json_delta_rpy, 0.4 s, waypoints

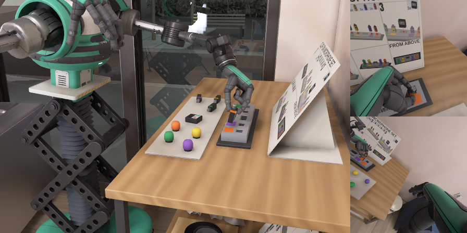R 350 -483 1198, 0 0 -100, 100 0 0, 96, tips 15 -12 123, 21 106 124, 4 106 125, -13 107 122, -28 104 102. L 616 -147 955, -16 -53 -83, -98 -3 21, 7, tips 15 -32 124, 15 -62 125, 6 -45 63, -10 -43 56, -22 -42 51. Base. Camera 742 -1196 1312, -27 90 -34, 96 28 -1

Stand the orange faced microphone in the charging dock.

{"right": {"position": {"x": 0.1, "y": 0.0, "z": -0.1}}, "left": {"position": {"x": 29.7, "y": -22.2, "z": -10.3}, "rotation": {"roll": -8.6, "pitch": -0.4, "yaw": -0.3}, "grip": 0.00, "thumb": {"thumb_x": 2.1, "thumb_y": -13.7, "thumb_z": -4.0}, "index": {"index_x": 1.9, "index_y": 12.9, "index_z": -4.3}, "middle": {"middle_x": 0.0, "middle_y": 0.0, "middle_z": -0.1}, "ring": {"ring_x": -0.1, "ring_y": -0.2, "ring_z": -0.1}, "little": {"little_x": 1.0, "little_y": 1.8, "little_z": 1.5}}, "base": {"forward": 0.1, "left": -0.4, "turn_left": 0.0}}
